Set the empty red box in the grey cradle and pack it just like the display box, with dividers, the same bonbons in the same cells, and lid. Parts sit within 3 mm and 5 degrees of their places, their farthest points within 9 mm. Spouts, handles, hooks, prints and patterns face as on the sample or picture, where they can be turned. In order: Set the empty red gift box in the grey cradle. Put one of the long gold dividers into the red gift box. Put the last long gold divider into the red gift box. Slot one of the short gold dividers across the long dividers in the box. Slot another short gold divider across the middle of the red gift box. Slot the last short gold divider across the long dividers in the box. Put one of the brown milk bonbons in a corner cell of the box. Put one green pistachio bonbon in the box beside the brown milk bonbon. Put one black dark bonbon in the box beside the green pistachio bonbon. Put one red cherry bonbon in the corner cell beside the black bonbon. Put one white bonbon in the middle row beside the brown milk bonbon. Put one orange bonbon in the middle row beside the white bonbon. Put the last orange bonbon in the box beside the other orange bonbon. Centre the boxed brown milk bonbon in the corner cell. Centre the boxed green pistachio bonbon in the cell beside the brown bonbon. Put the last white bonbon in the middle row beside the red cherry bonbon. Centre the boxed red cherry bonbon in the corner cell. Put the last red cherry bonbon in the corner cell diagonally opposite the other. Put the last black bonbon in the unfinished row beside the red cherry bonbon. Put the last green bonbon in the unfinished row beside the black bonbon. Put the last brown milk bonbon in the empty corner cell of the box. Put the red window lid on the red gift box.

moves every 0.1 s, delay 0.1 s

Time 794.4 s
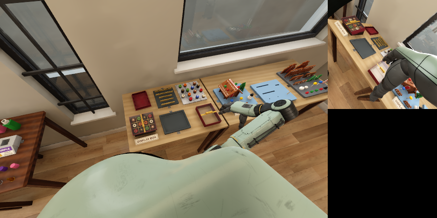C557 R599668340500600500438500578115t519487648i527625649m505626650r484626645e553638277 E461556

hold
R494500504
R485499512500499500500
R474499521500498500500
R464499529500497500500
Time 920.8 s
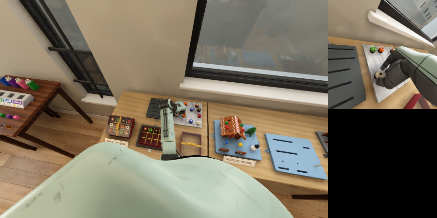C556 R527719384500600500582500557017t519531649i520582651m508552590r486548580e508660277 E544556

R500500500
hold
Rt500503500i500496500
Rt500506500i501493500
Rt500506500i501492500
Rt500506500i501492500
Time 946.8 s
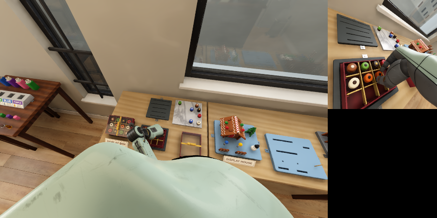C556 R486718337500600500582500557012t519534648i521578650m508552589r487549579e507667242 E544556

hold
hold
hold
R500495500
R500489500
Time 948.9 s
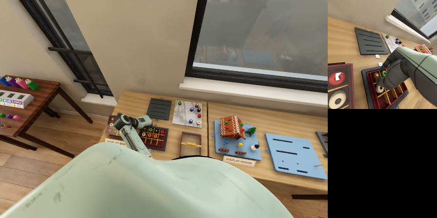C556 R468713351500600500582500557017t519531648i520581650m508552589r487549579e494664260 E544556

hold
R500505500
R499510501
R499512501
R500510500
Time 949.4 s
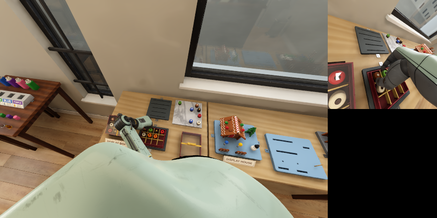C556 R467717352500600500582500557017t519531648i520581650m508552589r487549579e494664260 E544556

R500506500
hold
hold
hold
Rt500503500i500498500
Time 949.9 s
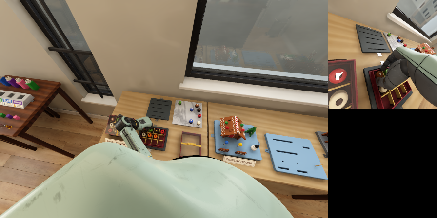C556 R467718352500600500582500557016t519531648i520581650m508552589r487549579e494664260 E544556

Rt500505500i500496500
hold
Rt500504500i500496500
Rt500503500i501496500
Rt500503500i501496500
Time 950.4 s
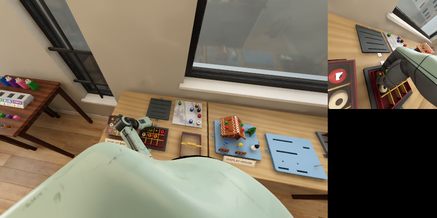C556 R467718352500600500582500557008t520537648i521576650m508552589r487549579e494664260 E544556

Rt500504500i500498500
Rt500501500m500500499
Rm500500498r500500499
Rr500500498
Rt500502499i500497499m500500498
Rr500500498
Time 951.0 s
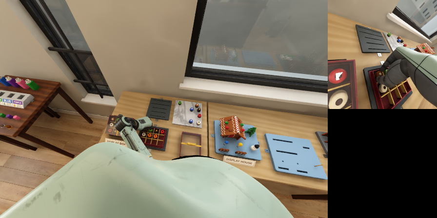C556 R467718352500600500582500557007t519537649i521575650m508553588r487549578e494664260 E544556

hold
R500500499i500498500
hold
R500500498
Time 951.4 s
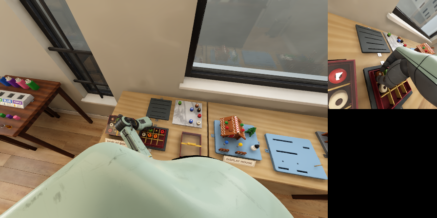C556 R467718352500600500582500557006t520538648i521574650m508553587r487549577e494664260 E544556

R500500498
R500501498
hold
hold
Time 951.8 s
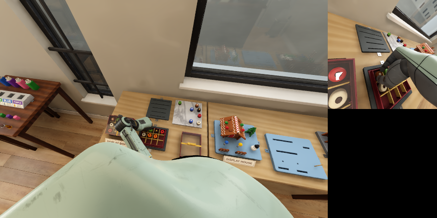C556 R467718351500600500582500557006t520538648i521574650m508552587r487549577e495664260 E544556

R500500500
hold
Ri500499500
Rt501500500i500501500
Rt500499500
Ri500501500
Rt500498500i500501500
Rt500498500i500502500
Rt500494500i499506500
Rt500494500i499507500m500500501r500500502
Ri499505500m500500502
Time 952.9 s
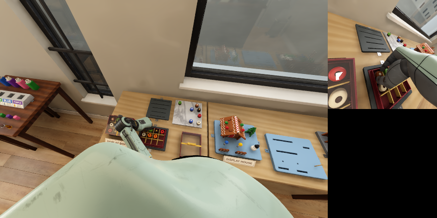C556 R467718351500600500582500557012t520534648i521578650m508552587r487549577e495664260 E544556

Rt500499501r500500502
R500496500m499500502
R500490500r500500501
R500489500
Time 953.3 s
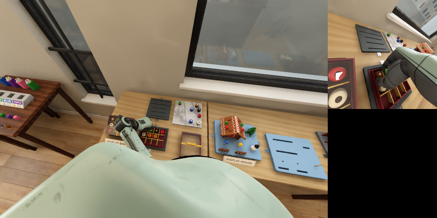C556 R467717351500600500582500557017t519531649i520582650m508552589r487549579e495664260 E544556

hold
hold
hold
R504495500
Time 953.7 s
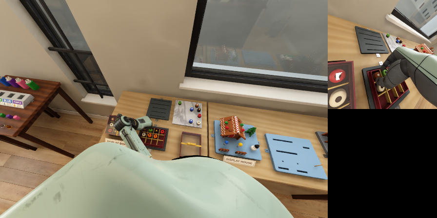C556 R467715351500600500582500557017t519531649i520582650m508552589r487549579e495664260 E544556

R509491499
R518493497
R524497496
R521501497
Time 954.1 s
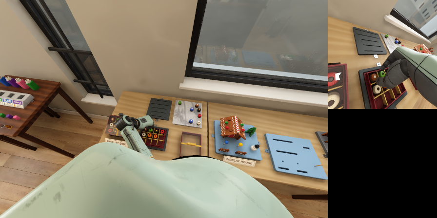C556 R473712350499600500582501557017t519531649i520582650m508552589r487549579e498665257 E544556

R513504498500501499500
R506503499
hold
R500500500
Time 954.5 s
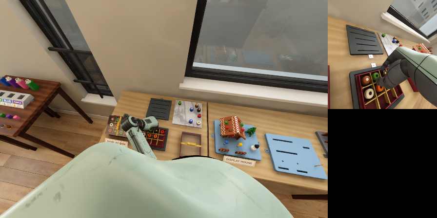C556 R478713349500600500583500556017t519531649i520582650m508552589r487549579e499665255 E544556

hold
R500501500
R499505500500499500500
R499509501
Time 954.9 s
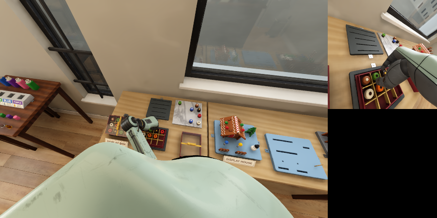C556 R478713349500600500583500556017t519531649i520582650m508552589r487549579e499665255 E544556

R499511501
R500510500
R500506500501500501500
R500502500
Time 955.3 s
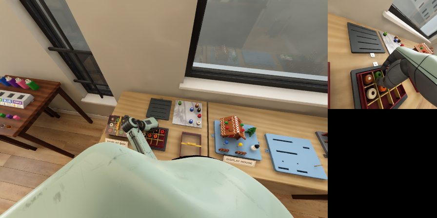C556 R477718349500600500582500557017t519531649i520582650m508552589r487549579e500665255 E544556

R500500500500500500500
hold
R500500500t500503500i500498500
Rt500506500i501495500
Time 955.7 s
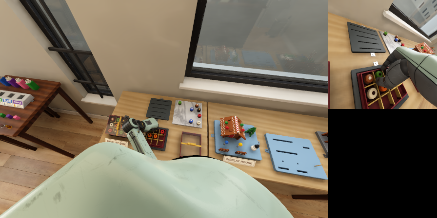C556 R477718349500600500582500557016t520532649i520581650m508552589r487549579e500665255 E544556

Rt500506500i501494500
Rt500506500i501494500
Rt500506500i500495500
Rt500503499i500498499
Ri500498499m500500498r500500499
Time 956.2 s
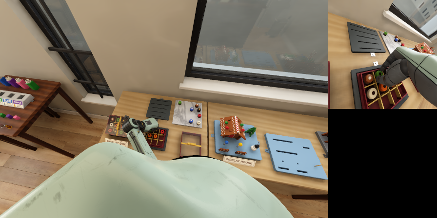C556 R477718349500600500582500557007t520538649i521576650m508552589r487549579e500665255 E544556

Rr500500498
Rm500500497
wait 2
R500500499
hold
R500500499
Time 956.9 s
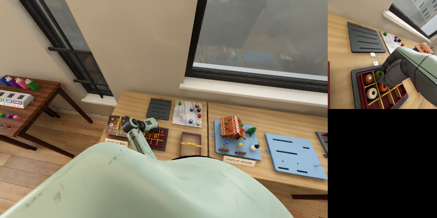C556 R477718349500600500582500557007t520538649i521576650m508553586r487549577e500665255 E544556

R500500498
hold
hold
hold
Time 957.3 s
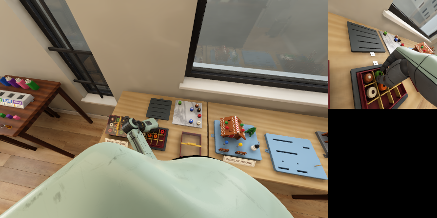C556 R477718349500600500582500557009t520537649i521577650m508553586r487549577e500665254 E544556

Rt500501500i500499500
Rt501500500i500501500
Rt500499500
Rt500499500i500501500
Rt500498500i500501500
Rt500498500i500502500
Rt500495500i499506500
Rt500495500i499505500m500500502r500500501
Ri499502500r500500502
Rm500500502
R500497500m500500502
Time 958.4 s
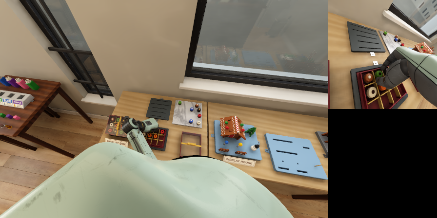C556 R477718349500600500582500557016t519532649i520582650m508553588r487549579e500665254 E544556

R500490500
R500489500
R501494500
hold
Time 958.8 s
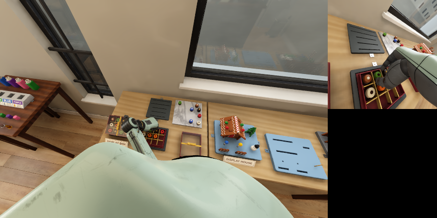C556 R478715349500600500582500557016t519532649i520581650m508552590r487549579e500665254 E544556

R500500500
hold
R505498501
R514494502
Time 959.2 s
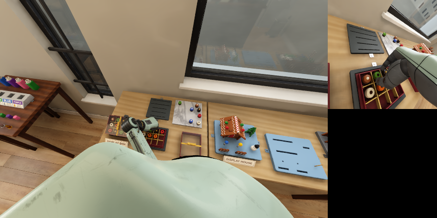C556 R478714349500600500582500557016t519532649i520581650m508552590r487549579e500665254 E544556

R528493505
R542495507
R551498508
R554499509
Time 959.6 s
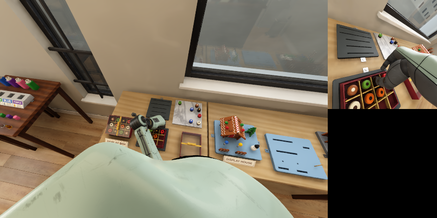C556 R495712352499600500582501557016t519532649i520581650m508552590r487549579e504666251 E544556

R554499509
R554499509
R554500509
R554500509
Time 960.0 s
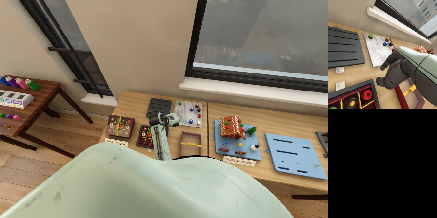C556 R519712355499600500582501557016t519532649i520581650m508552590r487549579e508666250 E544556

R554500509
R553500510
R554500510
R554500509
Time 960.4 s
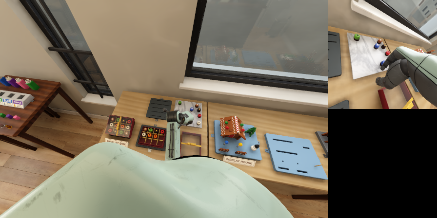C556 R542712359499600500582501557016t519532649i520581650m508552590r487549579e511666254 E544556

R553501509
R553501509
R545503508
R532505506
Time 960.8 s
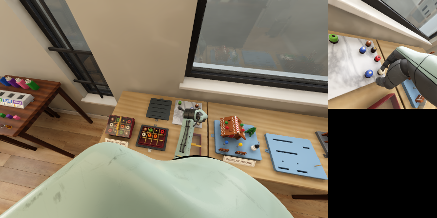C556 R564713363499600500582501557016t519532649i520581650m508552590r487549579e516665261 E544556

R518505504
hold
hold
hold
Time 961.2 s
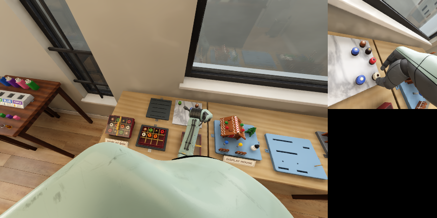C556 R569714364499600500582501557016t519532649i520581650m508552590r487549579e518664262 E544556

R500500500500500499500
hold
hold
R499505500
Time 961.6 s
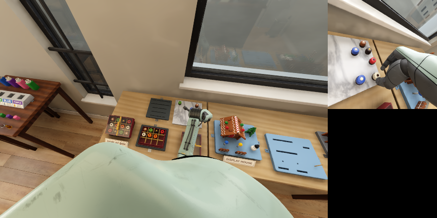C556 R569714364500600500582500557016t519532649i520581650m508552590r487549579e517664262 E544556

R499510501500501500500
R500512501
R500510501
R500506500
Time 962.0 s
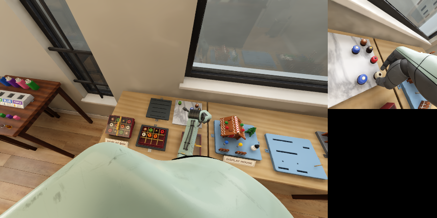C556 R569719364500600500583500556016t519532649i520581650m508552590r487549579e517664262 E544556

hold
hold
R500500499t500502500i500498500
Rt500505500i500494500
Rt500505500
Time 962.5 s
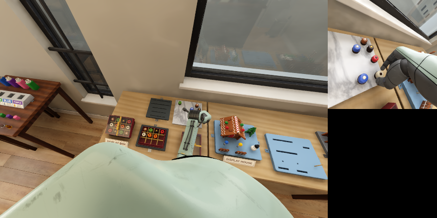C556 R569719364500600500583500556013t520533649i520579650m508552590r487549579e517664262 E544556

Rt500505500i501494500
Rt500501499i500497499
Rt500505498i501494498m500500498r500500498
R500498500m500499496r500500496
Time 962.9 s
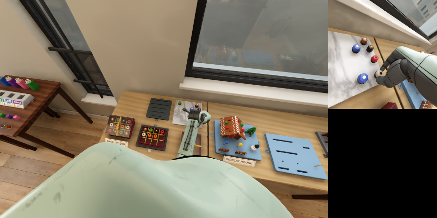C556 R569719364500600500583500556010t519535649i521576650m508553590r487549579e517664262 E544556

R500489500
R497480499m500500496r500500497
R483476493t501505499m500500496r500500497
R468478487m500500496r500501497
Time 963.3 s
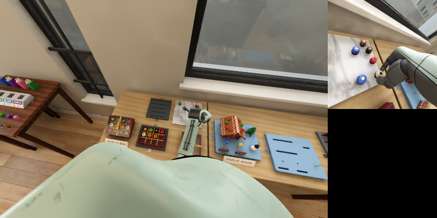C557 R566712363500600500583500556009t519536648i521575650m508552584r487549574e516664260 E544556

R458485483
R453492481m500501497r500501498
R452497480
R452498480
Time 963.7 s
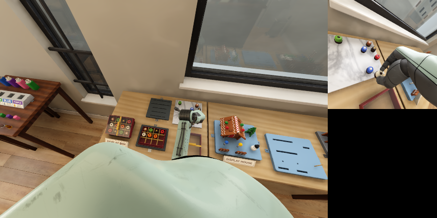C556 R549707356501600501583499556009t519536648i521575650m508553581r487550572e511666251 E544556

R451499480
R451500480
R451501480
R451502481
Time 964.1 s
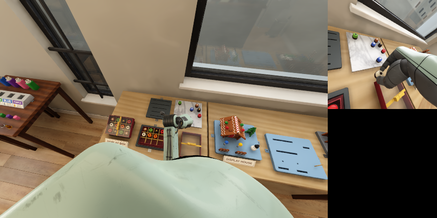C556 R528706348501600501583499556009t519536648i521575650m508553580r487550571e509667242 E544556

R452502481
R452503480499499501500
R452506480
R456508482
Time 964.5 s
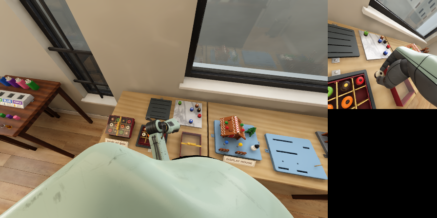C556 R504708338501600501582499557009t519536648i521575650m508553580r487550571e510667237 E544556

R471513488
R487516495
R496512499
hold
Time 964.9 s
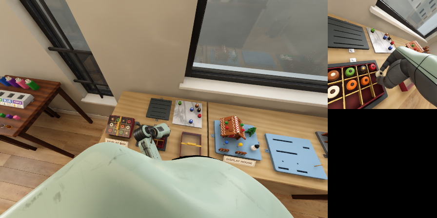C556 R497713335501600500582499557009t519536648i521575650m508553580r487550571e510667237 E544556

R500500500500500501500
Rt502505499
R500501499
R500505499
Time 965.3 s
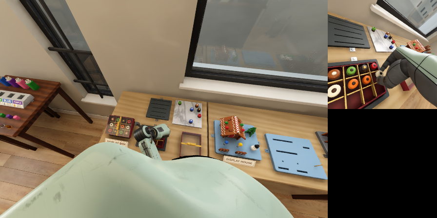C556 R496713335500600500582500557009t520536648i521575650m508553580r487550571e510667237 E544556

R500510499500500501500
R500512500
R500510500
R500506500
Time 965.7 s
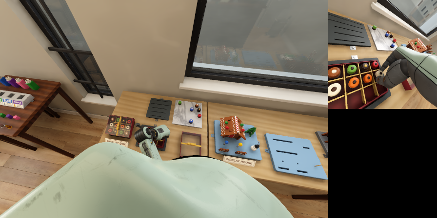C556 R496717335499600500582501557010t520536648i521575650m508553580r487550571e510667236 E544556

hold
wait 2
Rt500503500i500498500
Rt501500500i500499500
Rt500499500i500501500
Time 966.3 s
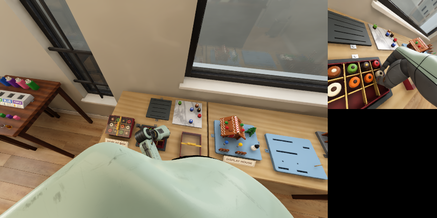C556 R496718335499600500582501557010t520535649i521576650m508553580r487550571e511667236 E544556

hold
Rt500499500i500501500
Rt500499500i500501500
Rt500498500i500502500
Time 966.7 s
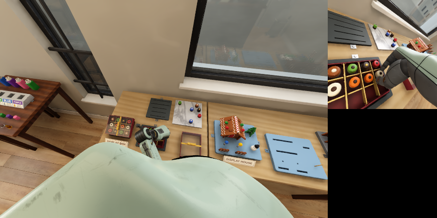C556 R496718335499600500582501557012t521534649i521577650m508553580r487550571e511667236 E544556

Ri500503500m500500501r500500501
Rt499498500i499503500m500500503r500499504
Rm500501504r500499506
R500497500i499501500m500502504r500499506
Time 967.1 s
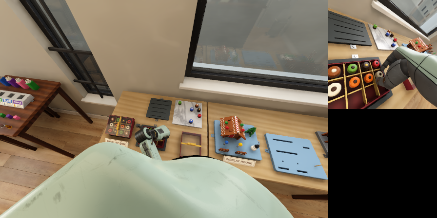C556 R496718335499600500582501557016t520532649i521580650m508553582r487549574e511667236 E544556

R500490500m500500503
R500489500m500500503r500500502
Rr500500501
R500499500m500500502r500500501
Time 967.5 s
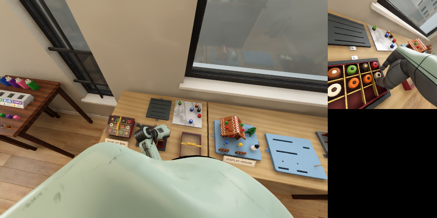C556 R496715335499600500582501557017t520531649i520581650m508554586r487549579e510667237 E544556

Rm500500502
hold
R500497502m500499502
R501493505
R503492512
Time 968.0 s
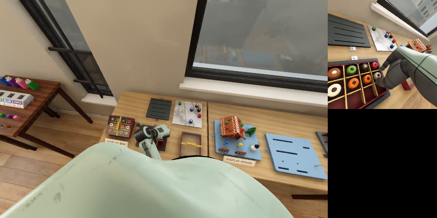C556 R496714336499600500582501557016t520531649i520581650m508553589r487549579e510667238 E544556

R504495522500500499500
R504499524
R503503517
R502504509
